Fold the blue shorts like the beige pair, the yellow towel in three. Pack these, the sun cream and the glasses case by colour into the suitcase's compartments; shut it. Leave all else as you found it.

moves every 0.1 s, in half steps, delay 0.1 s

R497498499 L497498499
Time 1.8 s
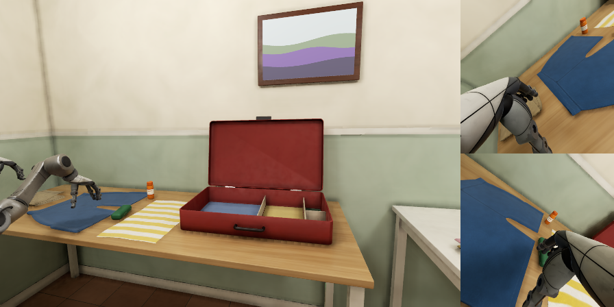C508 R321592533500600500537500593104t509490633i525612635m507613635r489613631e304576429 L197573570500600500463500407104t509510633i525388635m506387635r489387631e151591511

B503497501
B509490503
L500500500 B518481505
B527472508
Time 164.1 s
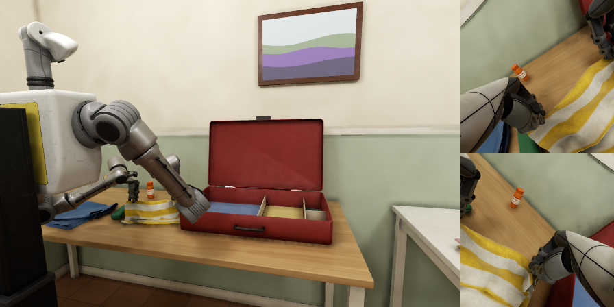C508 R424599560500600500497500600000t518549632i526555636m506560635r489551631e465574460 L371600559500600501492501400000t517458634i525447635m509447636r489449631e300586493

Rt504530483 Lt505463481
Rt504530483 Lt505463481
Rt504530483 Lt505463481
Rt504530483 Lt505463481
Rt503530483 Lt505463481
Rt503530483 Lt505463481
Rt503530483 Lt505463481
Rt503530483 Lt505463481
Rt503530483 Lt505463481
Rt503530483 Lt505463481
Rt503530483 Lt505463481
Rt503530483 Lt505463481
Rt503530483 Lt505463481
Rt503530483 Lt505463481
Rt503530483 Lt505463481
Rt503530483 Lt505463481
Rt503530483 Lt505463481
Rt503530483 Lt505463481
Rt503530483 Lt505463481
Rt503530483 Lt505463481
Rt503530483 Lt505463481
Rt503530483 Lt505463481
Rt503530483 Lt505463481
Rt503530483 Lt505463481
Rt503530483 Lt505463481
Rt503530483 Lt505463481
Rt503530483 Lt505463481
Rt503530483 Lt505463481
Rt503530483 Lt505463481
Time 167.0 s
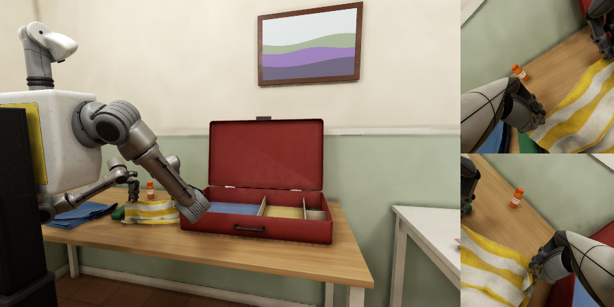C508 R424599560500600500497500600000t518549632i526555636m506560635r489551631e465574460 L371600559500600501492501400000t517458634i525447635m509447635r489449631e300586493

Rt503530483 Lt505463481
Rt503530483 Lt505463481
Rt503530483 Lt505463481
Rt503530483 Lt505463481
Rt503530483 Lt505463481
Rt503530483 Lt505463481
R500498496t503530483 L501498497t505463481
R499498489t503530483 L500498496t505463481
R500500482t503530483 L500498491t505463481
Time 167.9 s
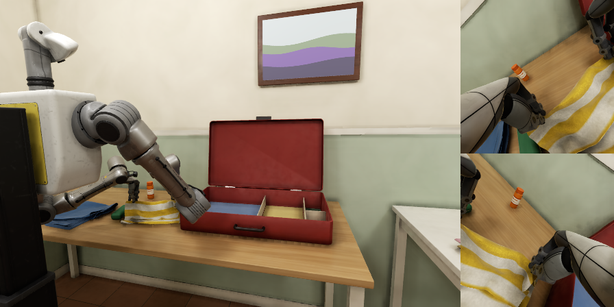C508 R424599560500600500497500600000t518549632i526555636m506560635r489551631e465574460 L371600559500600501492501400000t517458634i525447635m509447635r489449631e300586493

R499500476t503530483 L499500489t505463481
R499502476t503530483 L499502489t505463481
R499504480t503530483 L498504492498500501500t505463481
R498508487500502500500t503530483 L497506495t505463481
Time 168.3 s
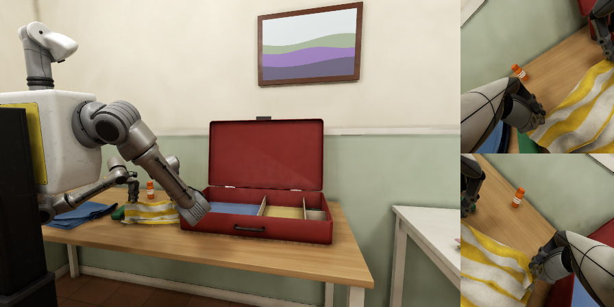C508 R423599557500600501497499600000t518549632i526555636m506560635r489551631e465575457 L371600558500600501492501400000t517458634i525447635m509447635r489449631e300587492

R497512495t503530483 L499510498t505463481
R497518499t503530483 L499514498t505463481
R500520500t503530483 L500516500t505463481
R501520502t503530483 L498516501t505463481
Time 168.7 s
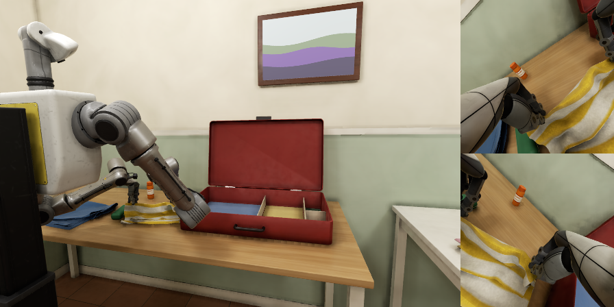C508 R423602555500600501497499600000t518549632i526555636m506560635r489551631e465576455 L371603557500600500492500400000t517458634i525447635m509447635r489449631e299587491

R499518503t503530483 L498516501t505463481
R499514503t503530483 L498512501t505463481
Rt503530483 Lt505463481
R497500499502500499500t503530483 Lt505463481
